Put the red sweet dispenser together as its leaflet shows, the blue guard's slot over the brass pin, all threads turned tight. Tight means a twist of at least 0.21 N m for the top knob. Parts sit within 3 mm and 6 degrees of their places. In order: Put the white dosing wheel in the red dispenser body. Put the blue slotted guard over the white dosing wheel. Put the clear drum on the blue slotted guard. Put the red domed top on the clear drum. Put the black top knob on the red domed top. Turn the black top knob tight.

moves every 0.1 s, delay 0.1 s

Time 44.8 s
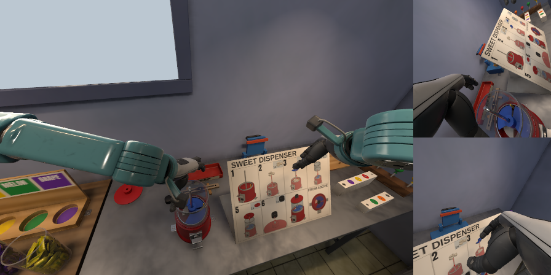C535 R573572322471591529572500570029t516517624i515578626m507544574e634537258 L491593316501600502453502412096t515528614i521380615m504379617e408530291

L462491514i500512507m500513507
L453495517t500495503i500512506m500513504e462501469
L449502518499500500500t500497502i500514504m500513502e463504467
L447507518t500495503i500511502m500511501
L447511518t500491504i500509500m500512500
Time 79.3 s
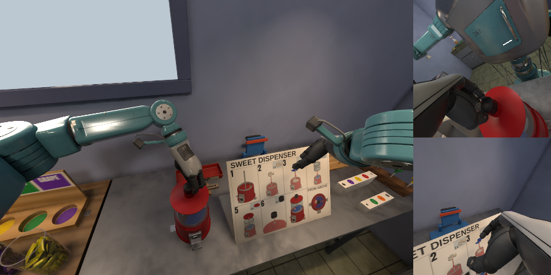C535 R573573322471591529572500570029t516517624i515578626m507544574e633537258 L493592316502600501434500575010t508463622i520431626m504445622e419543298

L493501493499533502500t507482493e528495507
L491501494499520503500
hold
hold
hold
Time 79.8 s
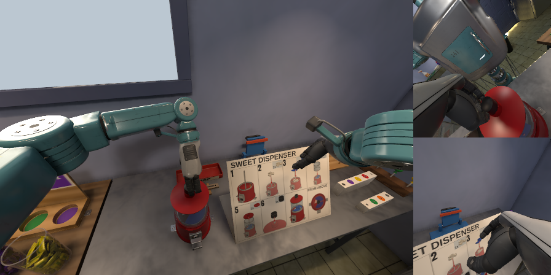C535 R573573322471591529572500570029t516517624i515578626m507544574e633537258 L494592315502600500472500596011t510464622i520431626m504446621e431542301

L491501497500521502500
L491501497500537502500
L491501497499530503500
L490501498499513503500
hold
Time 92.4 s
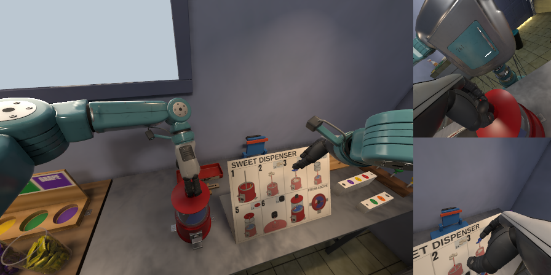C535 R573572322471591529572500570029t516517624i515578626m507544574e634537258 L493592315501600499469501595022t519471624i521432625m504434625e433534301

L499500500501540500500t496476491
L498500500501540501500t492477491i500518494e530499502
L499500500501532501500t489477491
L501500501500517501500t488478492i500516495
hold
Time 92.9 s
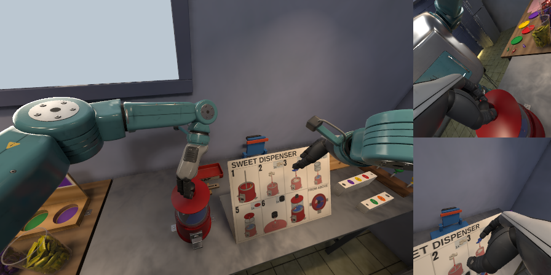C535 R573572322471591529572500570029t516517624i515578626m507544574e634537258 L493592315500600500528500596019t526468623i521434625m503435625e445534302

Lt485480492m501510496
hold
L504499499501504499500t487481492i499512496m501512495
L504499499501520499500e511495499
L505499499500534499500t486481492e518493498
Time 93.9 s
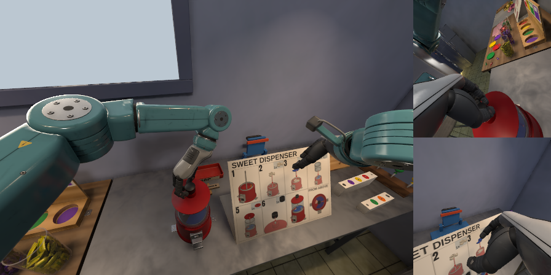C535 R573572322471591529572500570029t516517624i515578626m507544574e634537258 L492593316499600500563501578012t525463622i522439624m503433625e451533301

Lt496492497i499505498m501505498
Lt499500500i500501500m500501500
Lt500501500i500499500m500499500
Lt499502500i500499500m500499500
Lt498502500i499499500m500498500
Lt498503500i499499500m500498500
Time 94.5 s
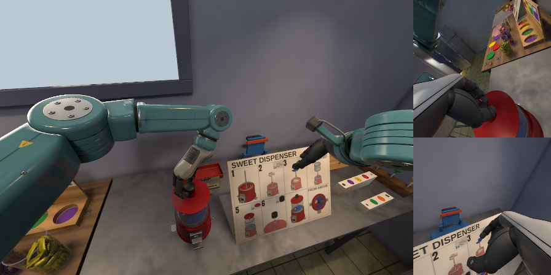C535 R573572322471591529572500570029t516517624i515578626m507544574e634537258 L492592315500600500563501578018t527466622i523436624m503430626e451533301

Lt494513501i499491500m500492499
Lt490523501i499482500m500488499
Lt488528501i499477500m501487500
Lt493516500i499487500m501493500
Lt498504500i499497500
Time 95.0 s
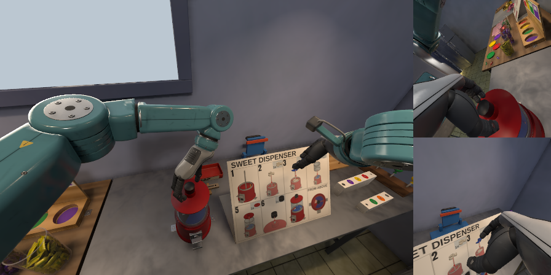C535 R573572322471591529572500570029t516517624i515578626m507544574e634537258 L493592315500600500563500578064t515493624i521413625m504416625e451533302

Li500503501
L500496499
L500488500500499500500
L498479499500498500500i500501500
L496473498500497500500
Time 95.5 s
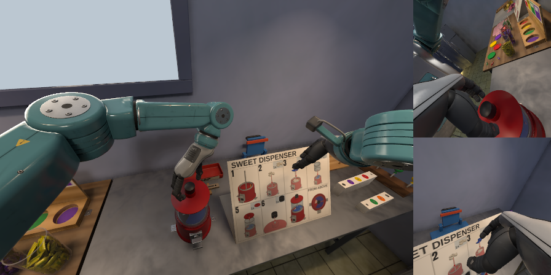C535 R573572322471591529572500570029t516517624i515578626m507544574e634537258 L493588315500600500562500579060t515491624i521416626m504416625e450531301

L487474491500497500500e482483497
L472478483e466482496
Re501500500 L462483477e456479492
L462486477e459476488
L469489481e468480488
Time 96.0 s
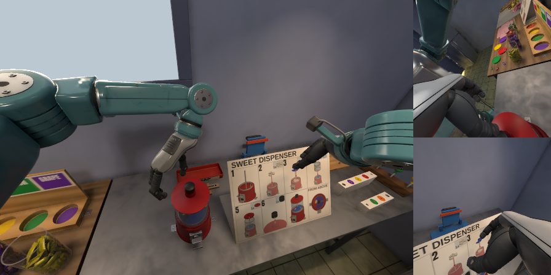C535 R573572322471591529572500570029t516517624i515578626m507544574e634537258 L479577306500600500560499580060t515491624i521416626m504416625e434520298

L479492486e478490492
L487496492
L494498497
hold
hold
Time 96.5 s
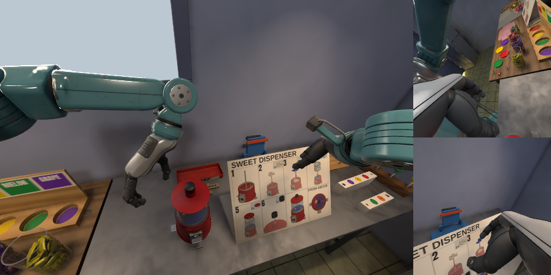C535 R573572322471591529572500570029t516517624i515578626m507544574e634537258 L473574302500600500560500580060t515491624i521416626m504416625e427518295

hold
L502501500500497500500t500494500i500504500m500505500
L505502502500494500500
L508502504500489500500i500505500m500505500
L510502505500485500500t500496500i500502500m500501500
L511503505500482500500t500490499i500506499m500503499
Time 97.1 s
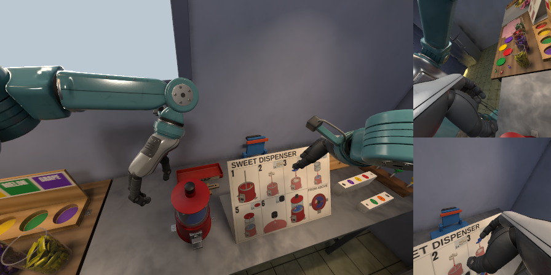C535 R573572322471591529572500570029t516517624i515578626m507544574e634537258 L475575304500600500550500587050t515486624i521421626m504421625e428519296

L512503506500481500500t500499500i500502500m500501500e504500501
L513503506500480500500t500502500i500499500
L514503506500480500500t500505501
L513504506500480500500i500499500
L512504507500480500500
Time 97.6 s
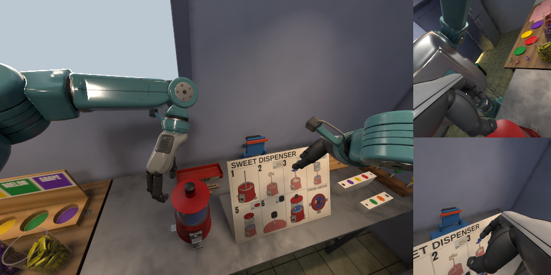C535 R573573322471591529572500570029t516517624i515578626m507544574e634537258 L482577307500600499517501598047t515484624i521422625m504422625e430521297

L511504507500480500500e499501500
L510505507501480499500e497499499
L510505508501480499500
L509506508500480500500
L508506508500480500500e493510502
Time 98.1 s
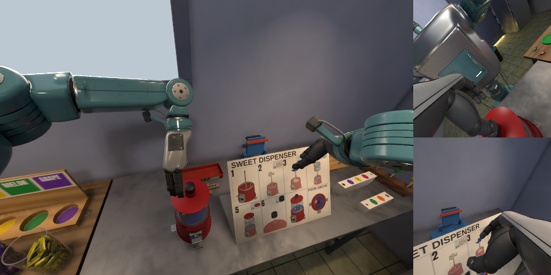C535 R573572322471591529572500570029t516517624i515578626m507544574e634537258 L487579310500600500481500598048t515485625i521422625m504422625e429522297

L508507507500480500500e491513501
L508507507500480500500e490511500
L508508507500481500500e492512501
L507515506500484500500e492514501
L506522504500488499500e493515501
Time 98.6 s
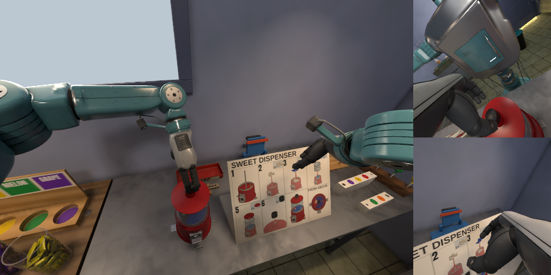C535 R573573322471591529572500570029t516517624i515578626m507544574e634537258 L492583314499600499448500586048t515485625i521422625m504422625e425529298

L503524502500493499500e495513501
L501519501e499507501
L500511500501500500500e500505501
Le501502501
hold
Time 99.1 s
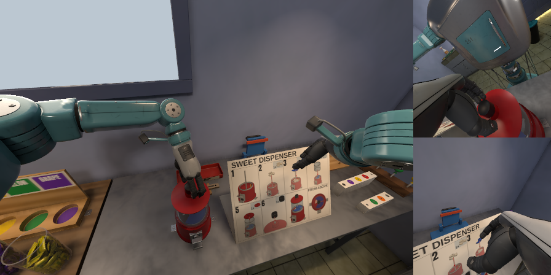C535 R573572322471591529572500570029t516517624i515578626m507544574e634537258 L493592315500600500441500581048t515485625i521422625m504422625e424532299

hold
Lt500494500i500505500m500505500
hold
Li500505500m500505500
Lt500495500i500505500m500505500
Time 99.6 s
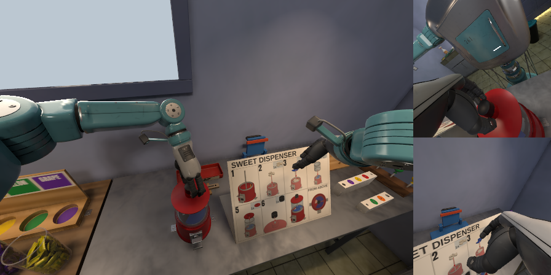C535 R573572322471591529572500570029t516517624i515578626m507544574e634537258 L493592315500600500441500581038t515480625i521427625m504427625e424532298

Lt500495500i500505500m500505500
Li500505500m500505500
Lt500495500i500503500m500505500
Lt500495500i500500499m500505500
Lt500495500m499500500
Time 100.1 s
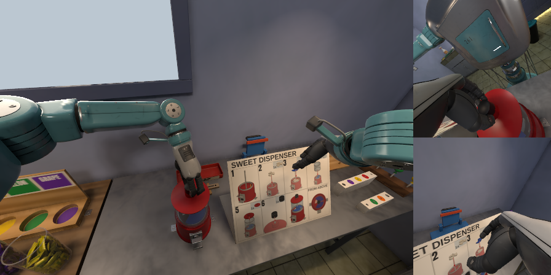C535 R573572322471591529572500570029t516517624i515578626m507544574e634537258 L493592315500600500441500581027t515474625i521430625m504433626e424532299

Lt500493498i500506499m500502499
Lt501480494i499516497m500507497
Lt503469487i499523493m501512495
L500500500500512500500t504466485i499525491m500513495
L500500500500533500500t504466485i499525491m500513495e530504508
L501500500500537500500
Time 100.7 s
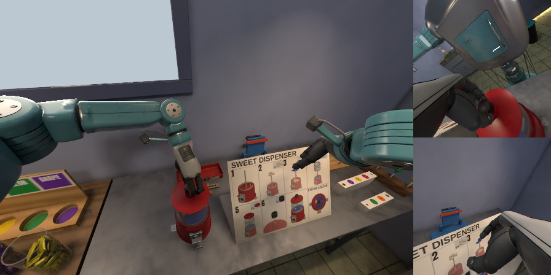C535 R573572322471591529572500570029t516517624i515578626m507544574e634537258 L493592315500600500451500587022t517471624i521432625m504435625e429533300

L501500500500522500500
L499500499t496467485i499526490m502509496
hold
Lt494468486
L499500499500503501500
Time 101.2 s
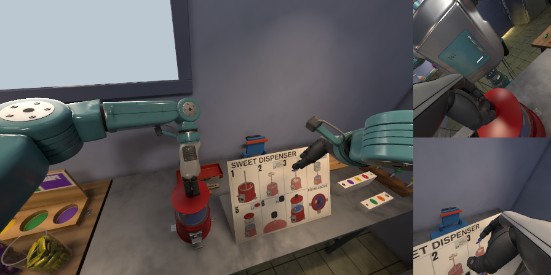C535 R573573322471591529572500570029t516517624i515578626m507544574e634537258 L493592315501600500477500597021t522470624i519432625m503437624e434534301

L499500499500517501500t492467485
L499500499500530500500e524501503
L499500500500524500500
L498500500500511501500t487468486i502527490
Lt484469486
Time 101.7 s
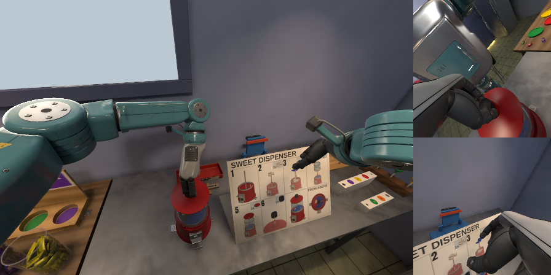C535 R573573322471591529572500570029t516517624i515578626m507544574e633537258 L493592315501600499504501600019t527469623i518432625m503439624e440535302

Lt482469486
hold
L497499500501505501500t481468485m502507497
L497499500501510500500
L497500500500511500500
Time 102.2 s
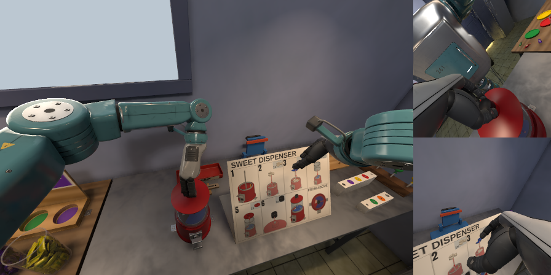C535 R573572322471591529572500570029t516517624i515578626m507544574e634537258 L494592315500600500509500600019t527469623i521432626m503439624e442535302

L497500500500507501500
hold
L497500500501503501500
hold
Lt488475490i500521493m502506497
Lt494492498i500507498m501502499
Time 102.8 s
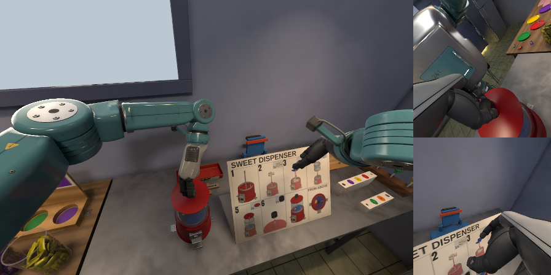C535 R573572322471591529572500570029t516517624i515578626m507544574e634537258 L494592315501600499515500599019t527469623i521431626m503439624e443535302

Lt500501500i500499500m500499500
Lt499501500m500498500
Lt498502500i500499500m500497500
Lt498502500i500498500m500497500
Lt497506500i500495500m500494500
Lt493512501i500490500m501486500
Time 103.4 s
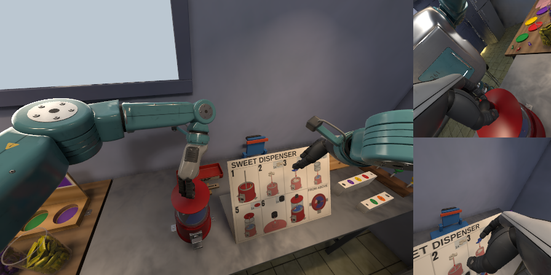C535 R573572322471591529572500570029t516517624i515578626m507544574e634537258 L493592315500600500517500599026t527472623i521428626m503434625e443535302

Lt492516501i500486500m502480500
Lt492514501m501486501
Lt495508500i500496499
Lt497504500
Lt498501500i500501500
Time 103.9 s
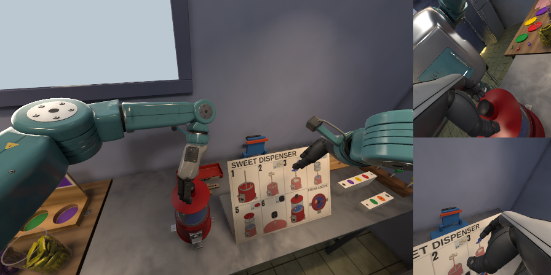C535 R573572322471591529572500570029t516517624i515578626m507544574e634537258 L493592315500600500517500599060t517490625i521415625m504415625e443535302

hold
L500498500
L500492500500499500500
L499485499500498500500e499489499
L496477497500497500500
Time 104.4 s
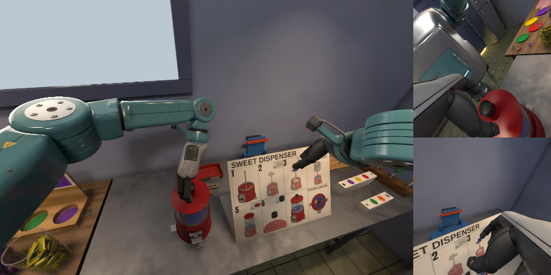C535 R573572322471591529572500570029t516517624i515578626m507544574e634537258 L493589315500600500516500599060t516491625i521416626m504415626e443533302

L490472494500497500500
L477474486
L465479479e459485491
L462485477e457487489
L467488479e463489487
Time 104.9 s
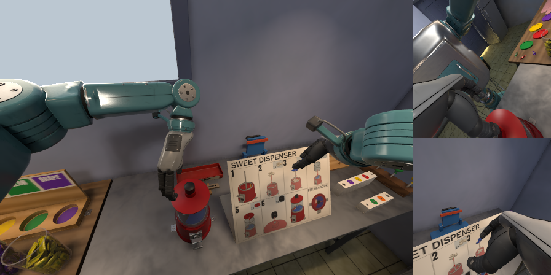C535 R573572322471591529572500570029t516517624i515578626m507544574e634537258 L482578308500600501513499599060t516491625i521416626m504415626e431526299

L476492485
L484494491
L492497495
hold
hold
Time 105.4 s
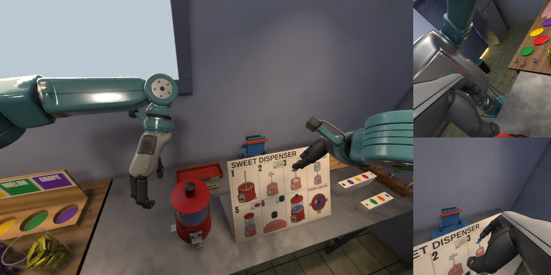C535 R573572322471591529572500570029t516517624i515578626m507544574e634537258 L473575302500600500513500599060t516491625i521416626m504415626e419523295

hold
hold
hold
hold
hold
